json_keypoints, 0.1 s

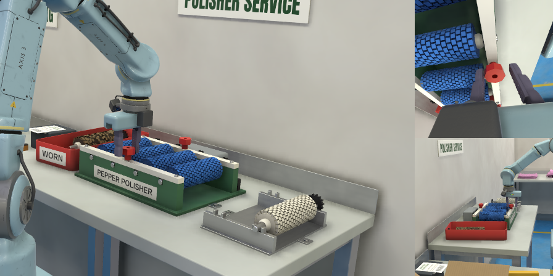R 446 73 99, 1 1 -100, -100 -4 -1, 41. Camera -361 -811 404, 75 62 -22, 65 -76 7
{"arm": {"points": [445.2, 72.4, 219.3, 476.8, 74.4, 99.5, 415.4, 72.0, 99.1]}}

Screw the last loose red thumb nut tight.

{"arm": {"points": [442.7, 80.1, 219.3, 469.9, 96.2, 99.5, 416.3, 66.1, 99.1]}}
